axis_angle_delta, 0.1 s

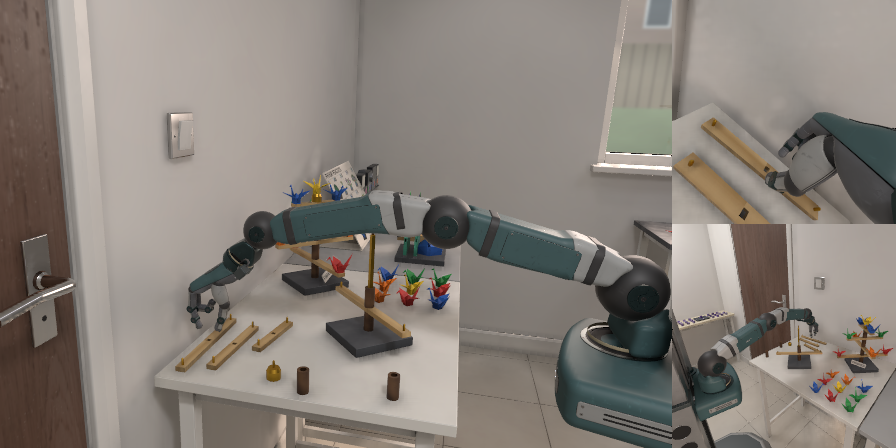R 814 257 46, -1 2 -100, 96 27 0, 15, tips 15 25 125, 15 68 126, 6 43 74. Base. Camera 109 1005 506, 47 -85 -23, -87 -49 3

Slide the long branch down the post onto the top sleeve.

position: 0.0 0.0 -1.7; rotation: 0.83 -0.06 0.56 0.2; gripper: 1.6; thumb: 0.0 0.0 0.0; index: 0.0 0.0 0.0; middle: 0.0 0.0 0.0
base: 0.0 0.0 0.0
